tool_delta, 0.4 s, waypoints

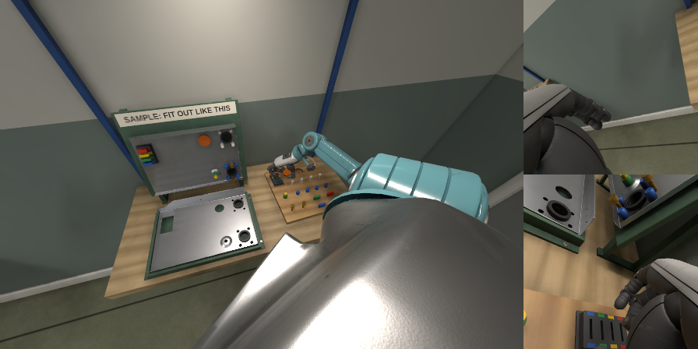R 88 571 535, 0 100 -1, -97 0 24, 29, tips 16 16 107, 16 78 107, 6 43 74. L -447 379 -98, 0 100 0, 76 0 -65, 96, tips 15 12 123, 21 -106 124, 4 -106 125. Base. Head -50 46. Camera 634, 0 72 69, 100 0 0

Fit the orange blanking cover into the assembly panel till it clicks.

R422478509500499515501t500500500i500500500m500500500 L500500500 B500500500
